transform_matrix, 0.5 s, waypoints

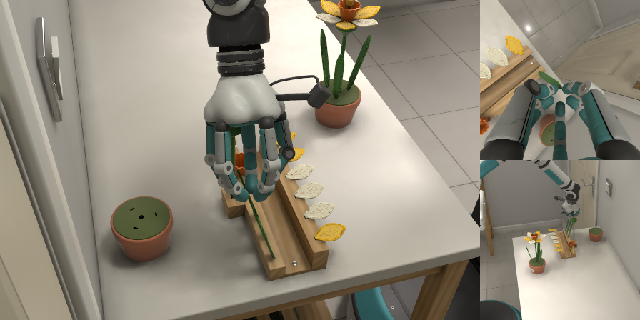R 664 166 163, 5 50 -86, 100 0 6, 22, tips 0 -20 146, 19 -6 147, 11 15 146, -11 15 147, -18 -6 147. Base. Camera 822 677 704, -20 -71 -68, -96 27 0
matrix: -0.028 0.998 0.054 0.664 0.866 -0.003 0.499 0.166 0.498 0.060 -0.865 0.163; gripper: 0.022; thumb: 0.000 -0.020 0.146; index: 0.019 -0.006 0.147; middle: 0.011 0.015 0.146; ring: -0.011 0.015 0.147; little: -0.018 -0.006 0.147
base: 0.000 0.000 0.000

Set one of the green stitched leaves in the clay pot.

matrix: -0.023 0.998 0.055 0.661 0.867 -0.007 0.498 0.175 0.498 0.059 -0.865 0.132; thumb: 0.000 -0.019 0.146; ring: -0.010 0.016 0.146
